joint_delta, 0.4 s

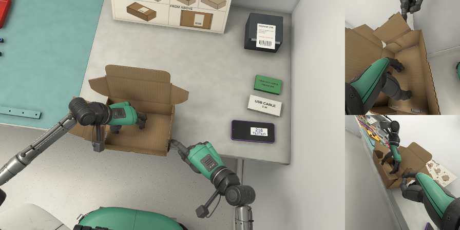R joints -23 27 8 125 71 -50 -50, 375 -181 869, 29 30 -91, 63 65 42, 0, tips 32 78 94, 27 110 121, 5 40 64, -10 37 59, -22 38 54. L joints 30 26 -43 96 52 -63 -26, 453 22 817, 0 0 -100, -42 91 0, 66, tips 15 -5 124, 23 -86 125, 6 -86 125, -10 -41 64, -21 -39 58. Torso joints 306. Base. Camera 148 -140 1829, 34 2 -94, 14 -99 3

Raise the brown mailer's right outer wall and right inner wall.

R485502537442621507379500t500500501i502501500m500500500r500500500l500500500 L495498495487499507490499t500498500i501500500m500499500l500500500 B500500500
